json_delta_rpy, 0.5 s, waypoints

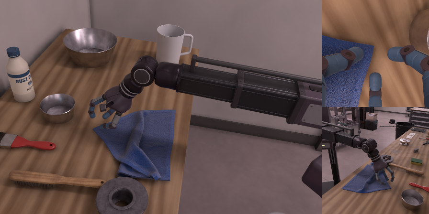R 665 569 57, 36 42 -84, 93 -20 30, 37, tips 0 -26 146, 23 13 146, -23 13 146. Camera -9 881 733, 59 -49 -64, -58 -81 8

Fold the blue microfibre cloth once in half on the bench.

{"arm": {"position": {"x": 9.0, "y": 7.8, "z": -38.3}, "rotation": {"roll": -19.4, "pitch": 16.9, "yaw": -7.2}, "thumb": {"thumb_x": 0.0, "thumb_y": -0.5, "thumb_z": 0.0}, "index": {"index_x": -0.2, "index_y": 0.0, "index_z": -0.1}, "middle": {"middle_x": 0.2, "middle_y": 0.0, "middle_z": 0.0}}}
